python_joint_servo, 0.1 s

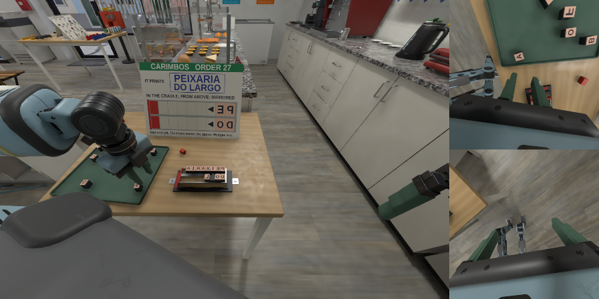R joints 138 52 -80 123 -69 103 -106, 400 -220 214, 0 0 -100, 0 -100 0, 110. L joints -36 95 69 138 92 -89 141, 346 357 77, 1 0 -100, 100 -1 1, 30. Torso joints 343. Base. Camera 209 33 446, 64 29 -71, 41 -91 0
right.servo_j([2.402, 0.911, -1.400, 2.145, -1.202, 1.802, -1.850])
right.gripper.move(0.110)
left.servo_j([-0.622, 1.655, 1.198, 2.402, 1.601, -1.554, 2.470])
left.gripper.move(0.030)
torso.move(0.343)
base.move(0.000, 0.000, 0.000)

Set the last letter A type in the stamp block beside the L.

left.servo_j([-0.592, 1.571, 1.182, 2.404, 1.597, -1.593, 2.743])
